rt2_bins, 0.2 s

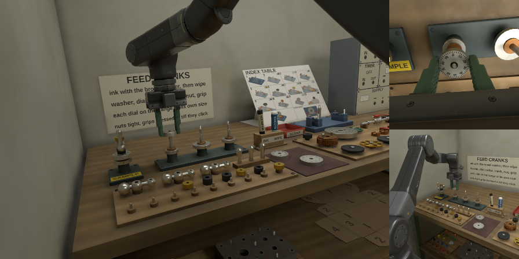R 712 254 968, 0 0 -100, 3 -100 0, 41. Camera 19 415 1129, 92 -32 -22, -35 -93 -8

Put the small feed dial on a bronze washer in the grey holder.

0 128 128 112 128 128 128 182
